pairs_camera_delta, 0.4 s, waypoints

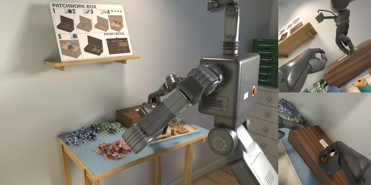R 90 101 1569, -7 95 31, -83 -23 51, 17, tips 15 27 124, 24 58 126, 6 59 125, -10 40 66, -21 39 59. L 28 129 1432, -36 32 88, 24 94 -24, 0, tips 33 -78 94, 29 -110 121, 5 -40 64, -10 -38 59, -22 -37 55. Base. Camera 604, -2 -97 -26

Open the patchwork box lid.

R: position x=+0 y=+0 z=+0 grip=-17 thumb thumb_x=+3 thumb_y=+28 thumb_z=-10 index index_x=-3 index_y=-13 index_z=-6 middle middle_x=-1 middle_y=-15 middle_z=-7 ring ring_x=+0 ring_y=+0 ring_z=-3 little little_x=+0 little_y=+0 little_z=-2 | L: position x=+0 y=+0 z=+0 thumb thumb_x=+0 thumb_y=+0 thumb_z=+0 index index_x=+0 index_y=+0 index_z=+0 middle middle_x=+0 middle_y=+1 middle_z=+0 ring ring_x=+0 ring_y=+0 ring_z=+0 little little_x=+0 little_y=+1 little_z=+0
